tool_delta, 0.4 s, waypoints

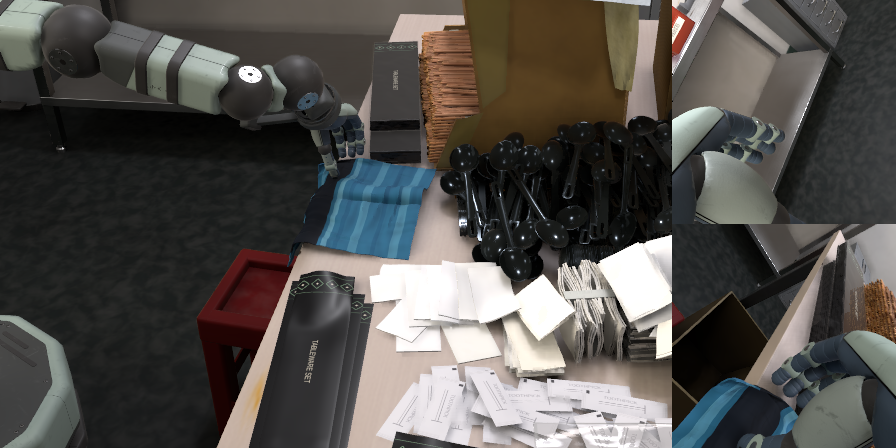R -41 709 1199, 16 99 -2, 29 -3 96, 42, tips 13 12 104, 18 67 105, 3 67 105, -10 67 102. L -488 554 1712, 0 100 0, -63 0 -77, 81, tips 13 10 103, 18 -89 104, 3 -89 105, -11 -90 102. Camera 725, -4 56 82, 100 7 0

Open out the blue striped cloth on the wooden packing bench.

R500501498500500500501t500500500i500501500m500500500r500500500 L500500500500500500500
